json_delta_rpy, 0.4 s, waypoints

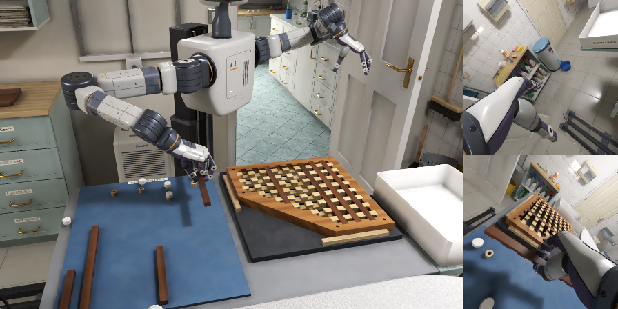R 291 -434 102, 10 8 -99, 66 74 12, 13, tips 15 34 124, 23 62 125, 6 62 125, -10 42 56, -22 42 51. L 450 300 279, 1 0 -100, -96 -30 0, 96, tips 15 12 123, 21 -106 124, 4 -106 125, -13 -107 122, -28 -104 102. Base. Camera 921 -1163 700, -51 72 -48, 81 58 1

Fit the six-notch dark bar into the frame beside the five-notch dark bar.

{"right": {"position": {"x": 114.0, "y": 108.2, "z": 0.2}, "rotation": {"roll": 3.7, "pitch": -4.9, "yaw": 0.0}, "grip": 0.00, "thumb": {"thumb_x": 1.9, "thumb_y": 17.3, "thumb_z": -6.0}, "index": {"index_x": -0.8, "index_y": -9.5, "index_z": -3.0}, "middle": {"middle_x": -0.5, "middle_y": -8.5, "middle_z": -3.3}, "ring": {"ring_x": -0.1, "ring_y": 0.3, "ring_z": -0.2}, "little": {"little_x": 0.5, "little_y": -0.4, "little_z": 0.2}}, "left": {"position": {"x": 0.2, "y": 0.2, "z": 0.0}}, "base": {"forward": -0.2, "left": -0.2, "turn_left": 0.0}}
